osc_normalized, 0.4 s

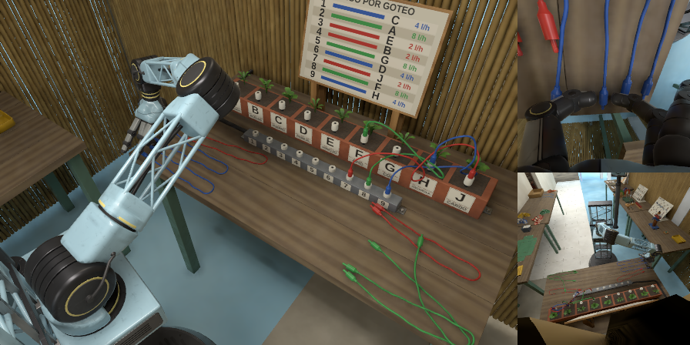R 507 522 7, -17 -4 -98, -96 -23 17, 22, tips 0 -24 157, 30 125 157, 0 22 160, -30 125 156. Base. Camera 120 -594 953, 42 56 -72, 76 -65 -6

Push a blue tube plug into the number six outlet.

[0.001, 0.002, -0.012, 0.000, 0.000, 0.000, 0.78, 0.000, 0.025, -0.002, 0.000, 0.000, 0.000, 0.000, -0.033, -0.001, 0.000, 0.000, 0.000, 0.000, 0.000, 0.000]
